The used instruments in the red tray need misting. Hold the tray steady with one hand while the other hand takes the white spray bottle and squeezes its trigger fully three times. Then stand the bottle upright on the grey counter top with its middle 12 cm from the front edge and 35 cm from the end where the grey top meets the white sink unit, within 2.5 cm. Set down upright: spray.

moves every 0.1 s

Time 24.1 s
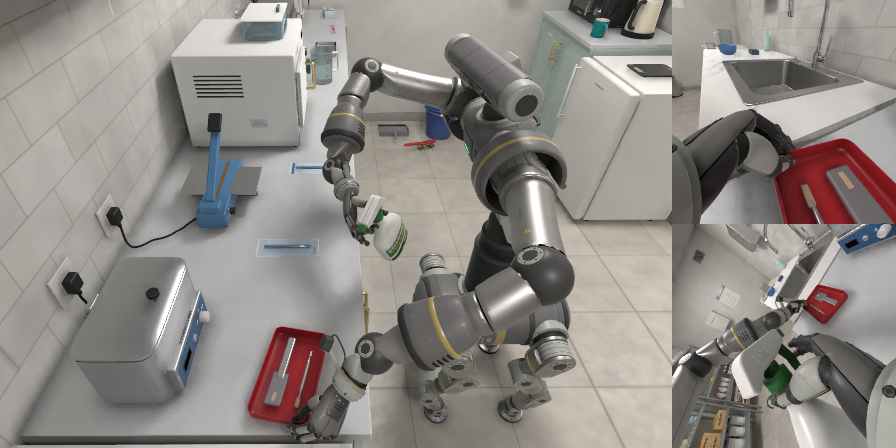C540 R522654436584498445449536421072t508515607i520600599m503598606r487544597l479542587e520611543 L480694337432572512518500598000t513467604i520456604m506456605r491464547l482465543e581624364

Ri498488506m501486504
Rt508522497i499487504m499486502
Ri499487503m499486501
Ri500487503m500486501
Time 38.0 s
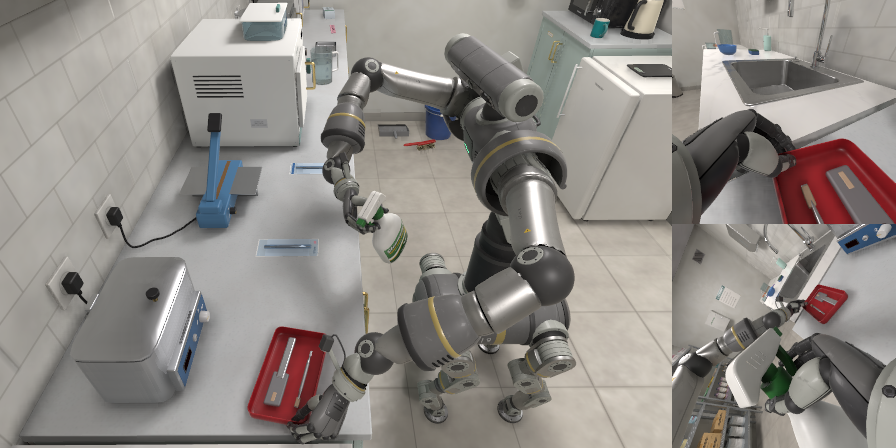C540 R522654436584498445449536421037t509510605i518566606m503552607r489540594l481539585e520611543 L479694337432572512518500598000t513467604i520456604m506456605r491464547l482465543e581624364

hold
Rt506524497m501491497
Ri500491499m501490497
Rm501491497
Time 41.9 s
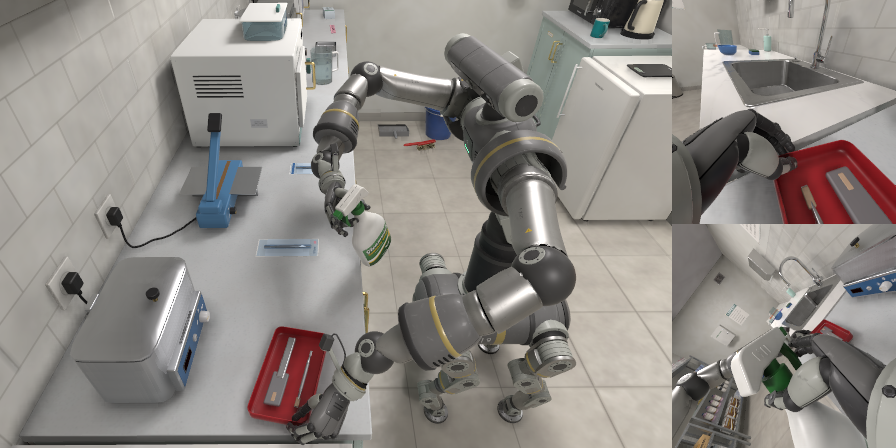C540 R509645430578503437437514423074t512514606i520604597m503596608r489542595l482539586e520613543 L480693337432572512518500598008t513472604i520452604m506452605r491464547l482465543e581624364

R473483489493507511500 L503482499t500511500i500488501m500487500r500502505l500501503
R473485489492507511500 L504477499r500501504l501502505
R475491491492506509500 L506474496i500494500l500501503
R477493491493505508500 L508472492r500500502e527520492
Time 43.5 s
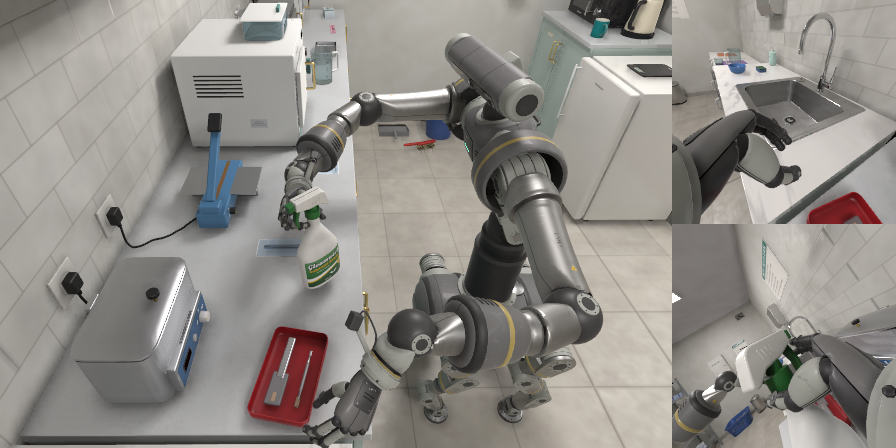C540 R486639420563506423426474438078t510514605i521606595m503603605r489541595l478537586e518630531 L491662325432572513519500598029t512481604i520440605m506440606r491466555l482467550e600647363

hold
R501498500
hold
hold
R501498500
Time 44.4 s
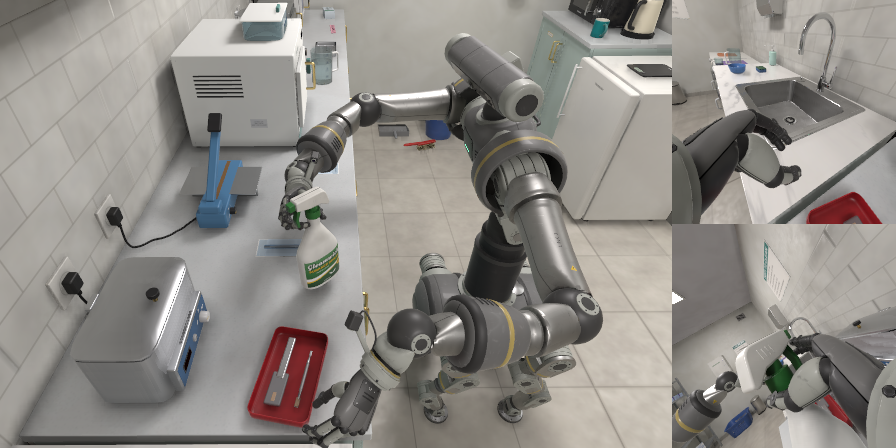C540 R486639420563506422426473438078t510514605i521606595m503603605r489541595l478537586e518631531 L491662325432572513519500598029t512481604i520440605m506440606r491466555l482467550e600647363

hold
R501501501499500500500
R501505501498500501500
R501509502497500502500
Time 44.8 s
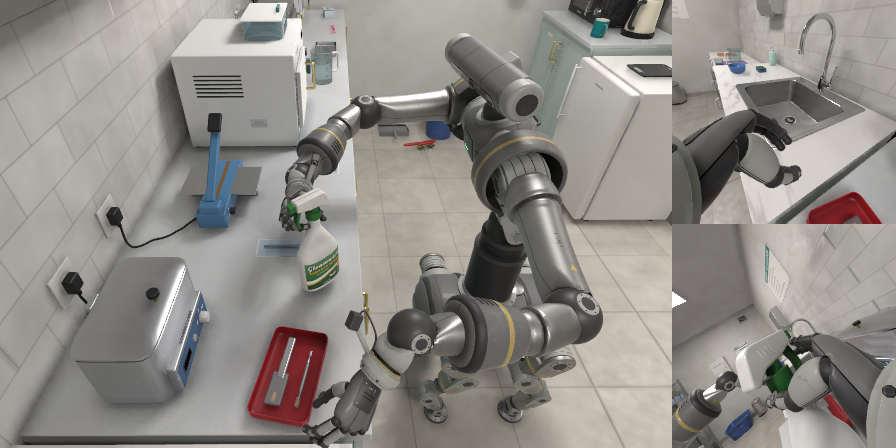C540 R486640420563505422427471439078t510514605i521606595m503603605r489541595l478537585e518633531 L491662325432572513519500598029t512481604i520440605m506440606r491466555l482467550e600647363

R502509502496500503500
R501510502e500517501
R501508501499500500500e500512500
R500506501e500505499
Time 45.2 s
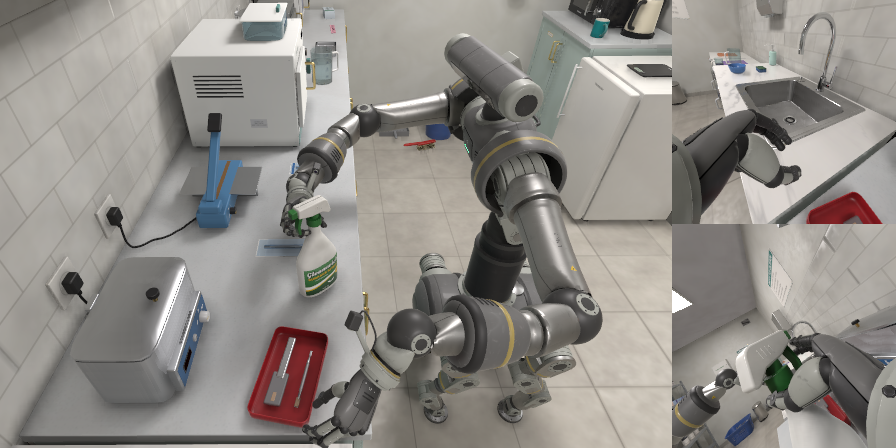C540 R486645421563503422427467440078t510514605i521606595m503603605r489541595l478537585e518640532 L491662325432572513519500598029t512481604i520440605m506440606r491466555l482467550e600647363

R501502500e500501499
R501500500e500500499
R501500500e499499500
Re499499500
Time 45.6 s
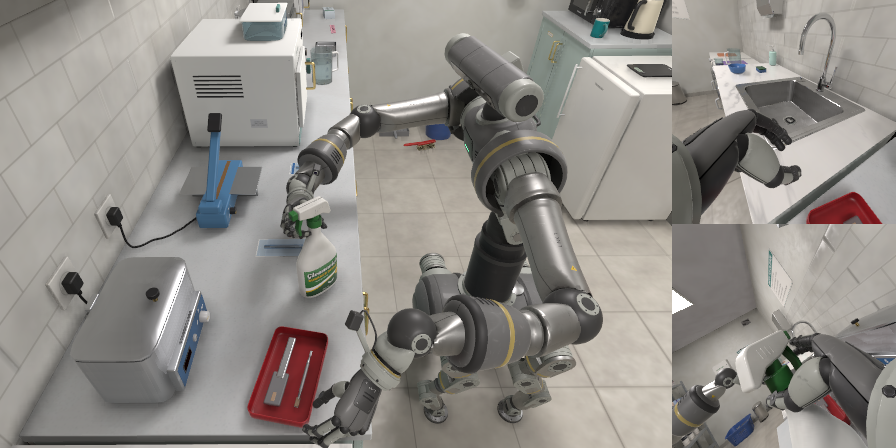C540 R486646421563503422427466440078t510514606i521606595m503603605r489541595l479537585e519640531 L491662325432572513519500598029t512481604i520440605m506440606r491466555l482467550e600647363

hold
Rt500498500i500505496m500508495r498507505l496505504
Rt502480499m500511494r498511505l496508504
Rt507479498m500511493r498511505l496509504
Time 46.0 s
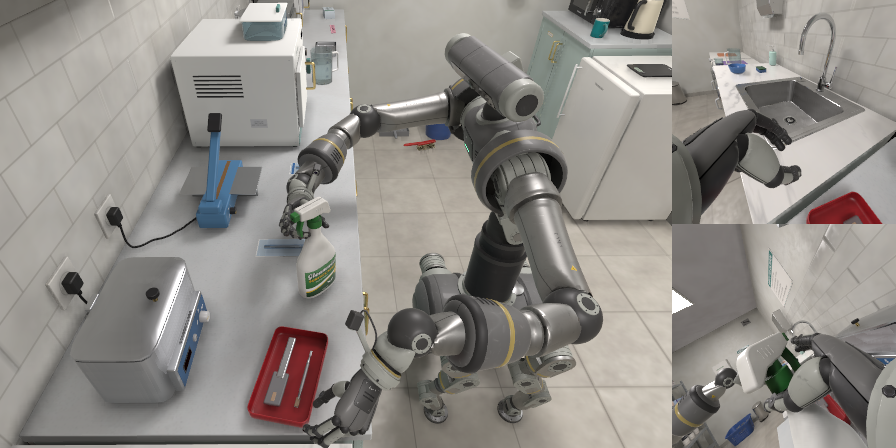C540 R486646421563503422427467440081t511504606i520610593m503612600r488547599l475542589e519640531 L491662325432572513519500598029t512481604i520440605m506440606r491466555l482467550e600647363

R500501500500500500500t509474495i501504496m500508495r498512504l496510503
Rt502477492i501504496r499510503l497505502
Rt498483493i501504496r500505503l499502501
Rt496487493i501504496r501497501
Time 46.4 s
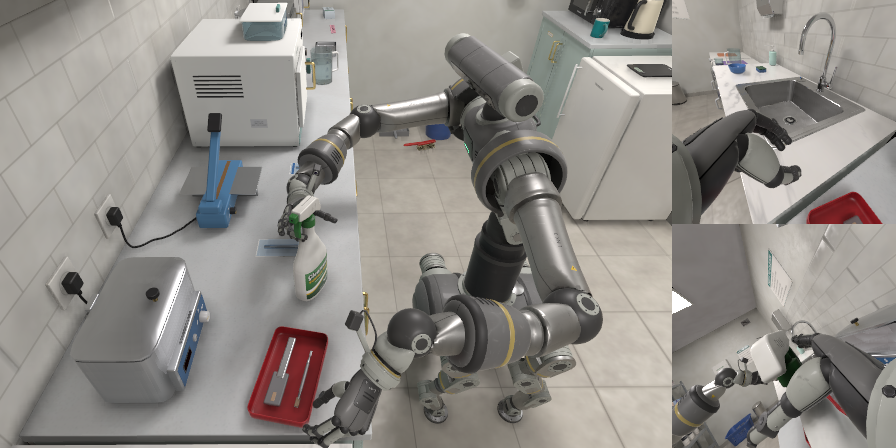C540 R486646421563503422427467440081t515478598i521611591m503617596r487556603l472549591e519640532 L491662325432572513519500598029t512481604i520440605m506440606r491466555l482467550e600648363

Rt497492495i500504496r502494499l501499500
Ri500504496r501495499
Rt500498499i500504496l502501501
Rt501499499i501504496l502502501
Ri501504496l502502500
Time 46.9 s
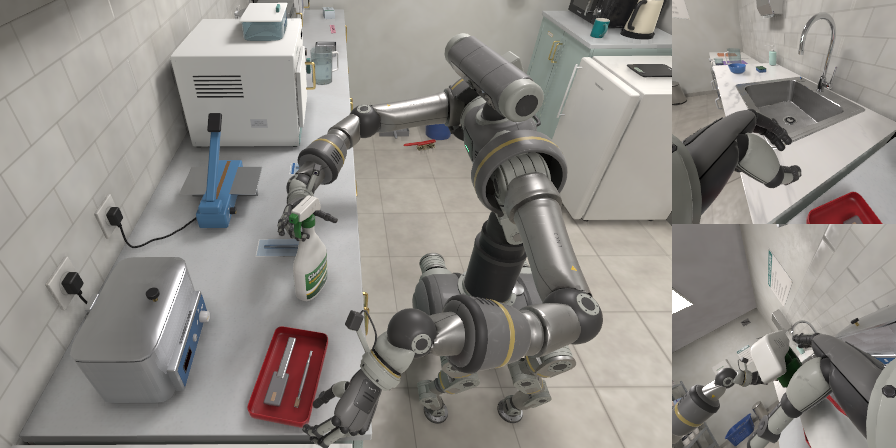C540 R486646421563503422427467440081t514475596i521613590m503617596r488551602l474550592e519640531 L491662325432572513519500598029t512481604i520440605m506440606r491466555l482467550e600648363

Rt501499499i501504496l502501500
Ri500504496l502501500
Ri500504496
R500500500
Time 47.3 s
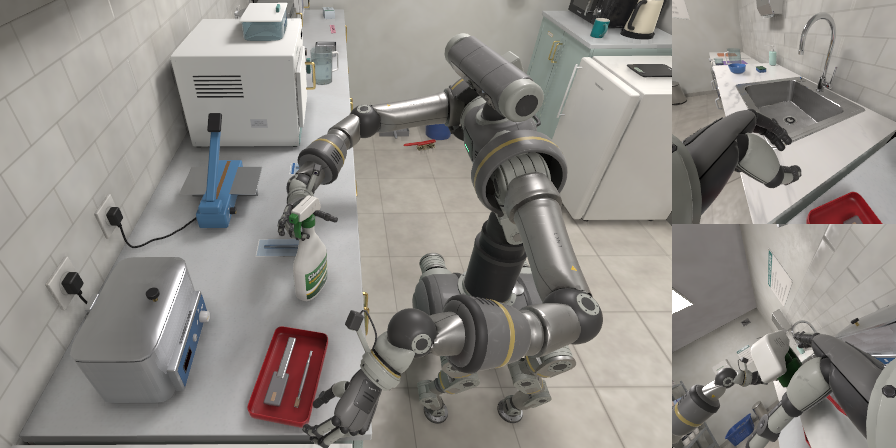C540 R486646421563503422427467440081t515474595i522617586m503617596r488550602l476551592e519640531 L491662325432572513519500598029t512481604i520440605m506440606r491466555l482467550e600648363

R499500500i500501499
hold
hold
hold
R499503499
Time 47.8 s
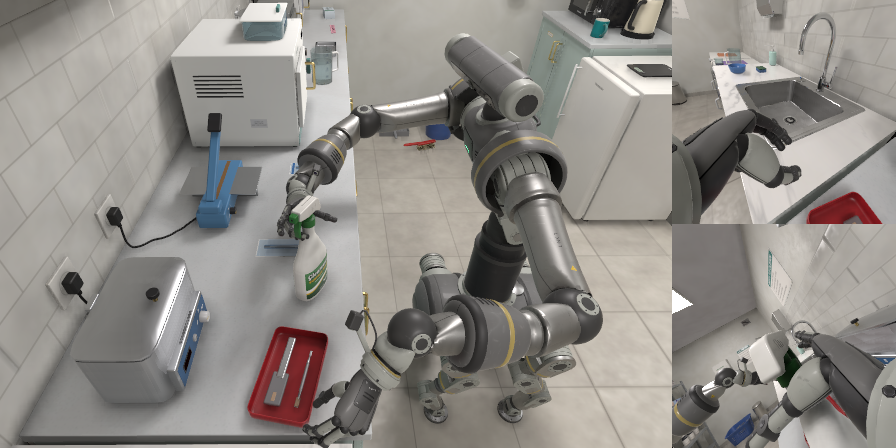C540 R486646421563503422427467440081t515474595i522618585m503617596r488550602l477551592e519640531 L491662325432572513519500598029t512481604i520440605m506440606r491466555l482467550e600648363

R496505499
R493505503
R490503509
R488502513
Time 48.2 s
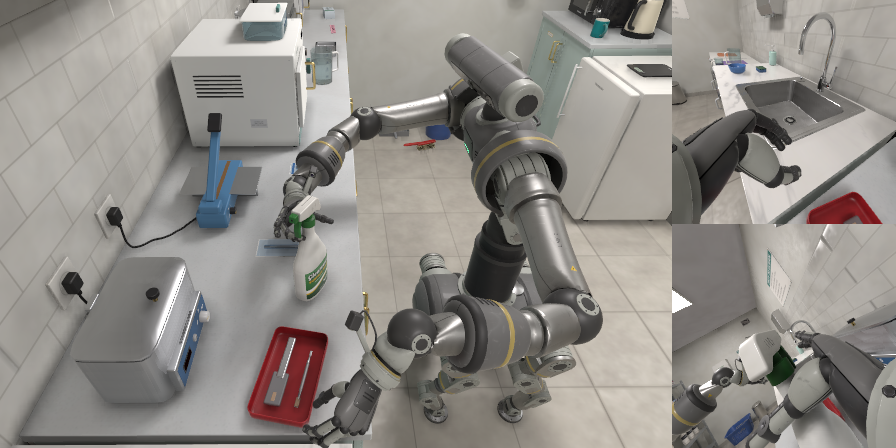C540 R484648422563503422427467440081t515474595i522618585m503617596r488550602l477551592e519641530 L491662325432572513519500598029t512481604i520440605m506440606r491466555l482467550e600648363

R486500516
R484498520
R484497524e498491507
R484496524e498490506
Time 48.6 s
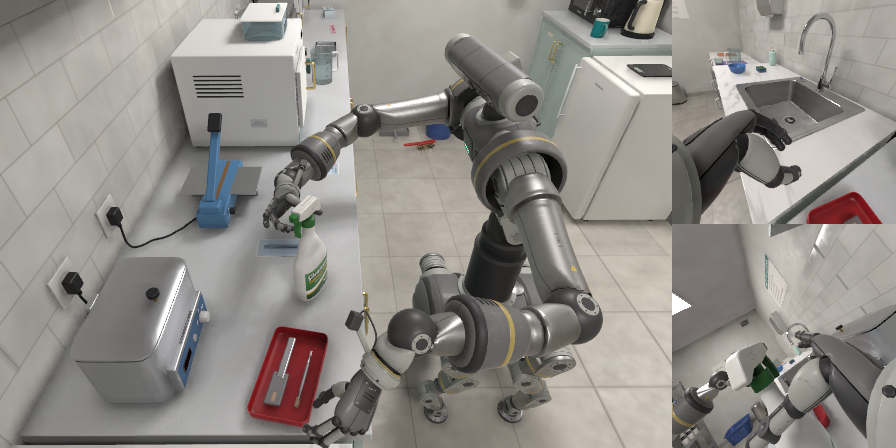C540 R476647431563503422427467440081t515474595i522618585m503617596r488550602l477551592e518639533 L491662325432572513519500598029t512481604i520440605m506440606r491466555l482467550e600648363

R485496522
R487497519
R490497515
R495498508
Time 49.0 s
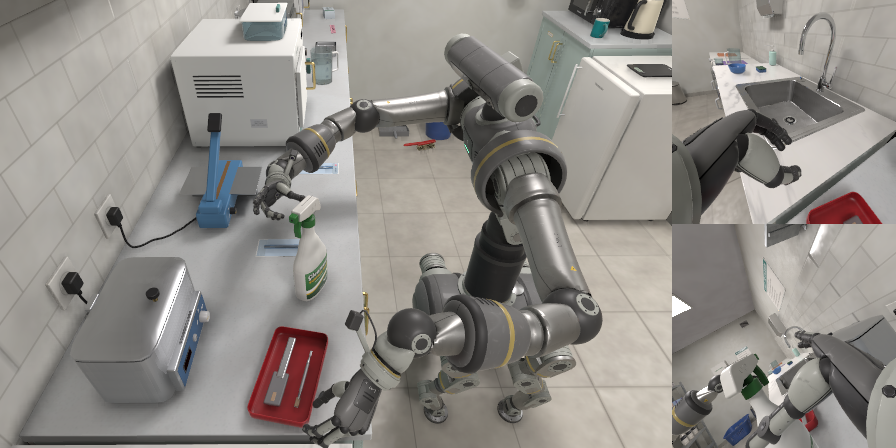C540 R470646439563503422427467440081t515474595i522618585m503617596r488550602l477551592e518637535 L491662325432572513519500598029t512481604i520440605m506440606r491466555l482467550e600648363

hold
hold
hold
hold
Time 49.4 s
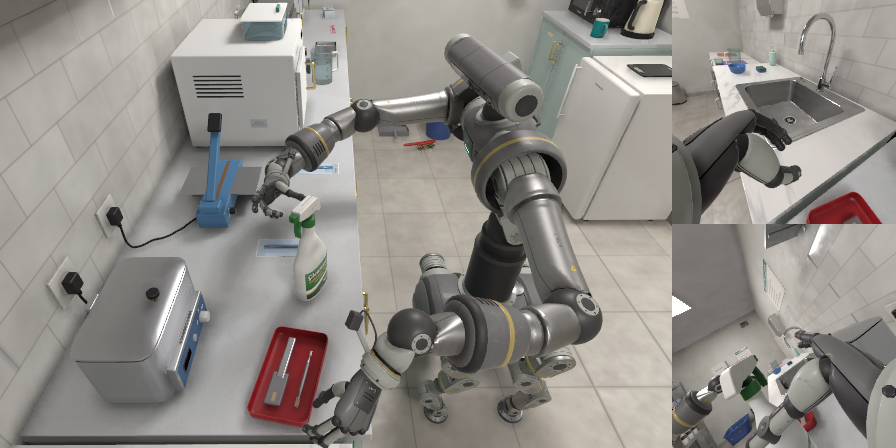C540 R470646440563503422427467440081t515474595i522618585m503617596r488550602l477551592e518637535 L491662325432572513519500598029t512481604i520440605m506440606r491466555l482467550e600648363

hold
R500500500
hold
hold
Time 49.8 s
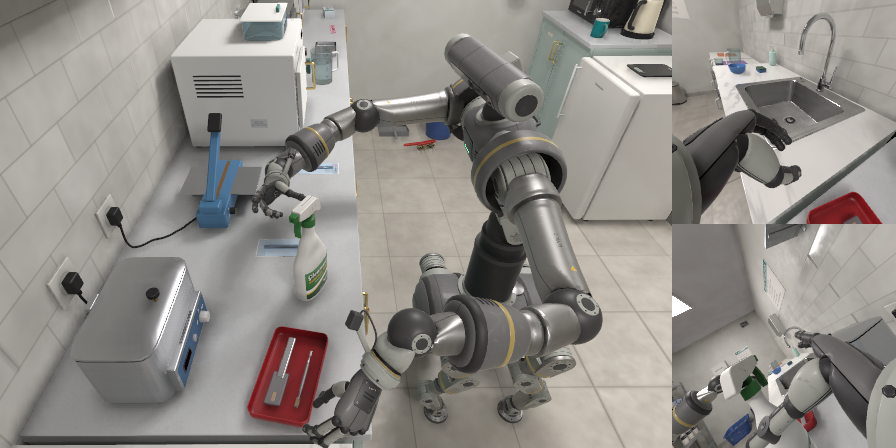C540 R470646440563503422427467440081t515474595i522618585m503617596r488550602l477551592e518637535 L491662325432572513519500598029t512481604i520440605m506440606r491466555l482467550e600648363

done
